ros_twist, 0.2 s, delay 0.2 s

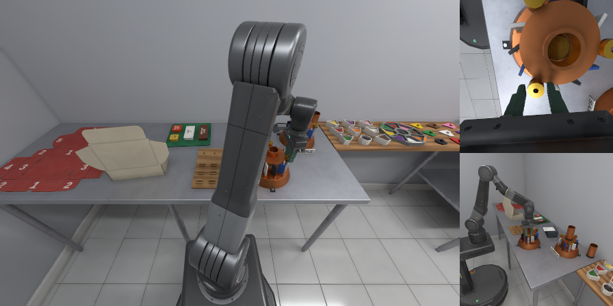R 416 -321 144, 0 0 -100, 100 -3 0, 34. Base. Head -6 42. Camera -86 -10 646, 74 -7 -67, -10 -99 0

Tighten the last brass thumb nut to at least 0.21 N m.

twist: {linear: {x: -0.001, y: 0.001, z: 0.002}, angular: {x: 0.01, y: 0.01, z: 0.80}}
gripper: {position: 0.024}
cmd_vel: {linear: {x: 0.000, y: 0.000}, angular: {z: 0.00}}
head: {pan: 0.00, tilt: 0.00}
